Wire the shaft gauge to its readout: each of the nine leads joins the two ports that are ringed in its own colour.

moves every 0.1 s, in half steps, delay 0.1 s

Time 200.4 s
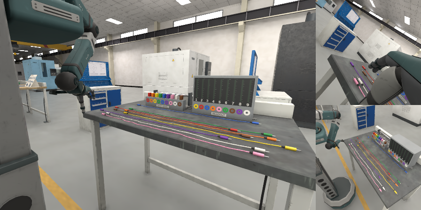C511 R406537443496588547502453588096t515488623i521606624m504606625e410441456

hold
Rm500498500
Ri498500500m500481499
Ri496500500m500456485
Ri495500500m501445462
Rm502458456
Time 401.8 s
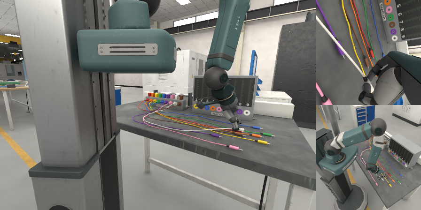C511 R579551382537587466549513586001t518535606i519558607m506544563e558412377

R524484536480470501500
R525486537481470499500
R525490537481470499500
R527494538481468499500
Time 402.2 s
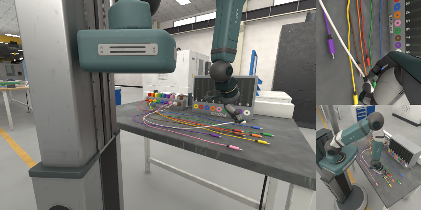C511 R585547390546581464527526593001t518535606i519558607m506544563e553406380

R527498538481468499500t500504499m500501499
R527498538483470500500i501495498
R526498540484470499500t501506498i501494497
R526500540484468499500t501504498i501495497
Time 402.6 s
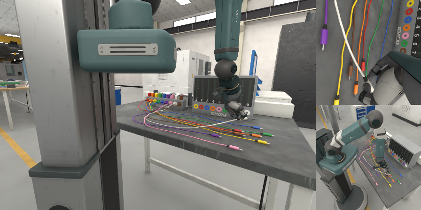C511 R591546398555576464505539592002t518535606i519558608m506545563e551406383

R527500541484468499500t501506498i501494497
R527498541484468499500t500507497i501493496
R527498541484468499500t500508497i501492496
R527498541484468499500t500509496i501491495
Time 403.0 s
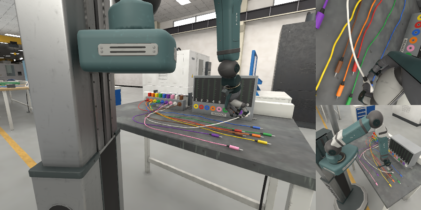C511 R598545407564570469484551585001t518535606i519557608m506545562e550407386

R527500541483466500500t501510495i502490494
R529500539484468499500
R530500541486468500500
R531502543486468500500
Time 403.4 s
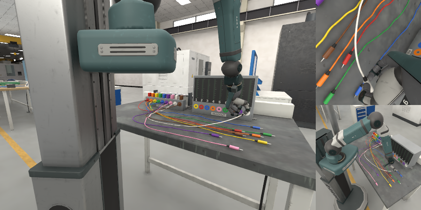C511 R604545416571566478465561571001t518535607i519557608m506545562e550410389

R535508548486468500500t500508496i501491495
R538514553486468500500t501509495i502490494
R543524561488470499500
R545532565491474499500
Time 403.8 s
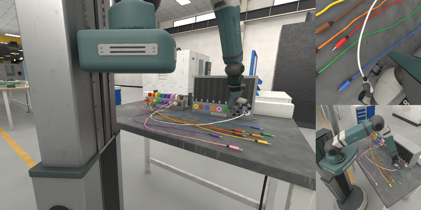C511 R612547427576564488450569553001t518535607i519557608m506545562e551417393

R542528559494482498500
R536518550497488500500
R525510537498494499500
R516504526
